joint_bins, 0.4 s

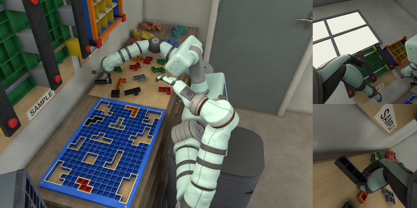R joints 119 48 -104 71 114 -107 147, 683 -241 77, 0 -1 -100, 40 -92 1, 19, tips 13 23 104, 17 55 105, 4 55 105. L joints 157 133 -36 130 156 -93 80, 197 265 474, 65 -49 -58, -63 7 -77, 81, tips 13 10 103, 18 -89 104, 3 -90 105. Torso joints 121. Base. Camera 70 884 954, 20 -73 -65, -96 -27 2

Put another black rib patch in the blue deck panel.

130 114 141 148 109 141 109 16 128 128 128 128 128 128 128 128 128 128 128 128 128 128 128 128 255 128 128 128 128 128 128 128 128 128 128 128 128 128
